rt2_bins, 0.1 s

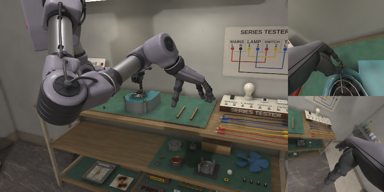R 380 -360 334, 0 0 -100, 100 0 0, 96, tips 15 -12 123, 26 105 124, 5 106 125, -16 106 122, -40 102 103. L 445 414 121, 1 -2 -100, -22 -98 2, 6, tips 15 -32 124, 22 -61 126, 5 -44 74, -11 -40 66, -27 -38 59. Base. Camera 14 -1007 667, 28 88 -38, 94 -33 -8

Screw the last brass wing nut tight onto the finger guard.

0 128 128 128 128 128 128 0 128 128 128 128 128 128 128 128 128 128 128 128 128 128 128 127 127 127 130 129 140 242 128 128 128 128 128 128 128 128 128 128 128 128 128 128 128 128 128 128
